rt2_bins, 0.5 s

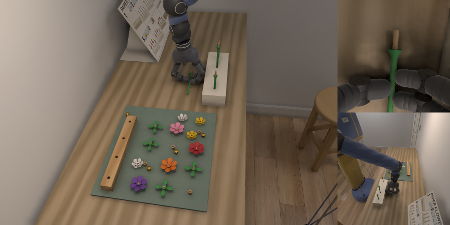R 766 -356 5, -13 -6 -99, -96 -23 14, 2, tips 0 -15 159, 15 10 160, -15 9 161. Base. Camera 427 575 817, 31 -63 -71, -92 -38 -6

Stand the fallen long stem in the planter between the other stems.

0 128 128 144 128 128 128 255 128 130 127 128 127 128 128 126 127 128 128 128
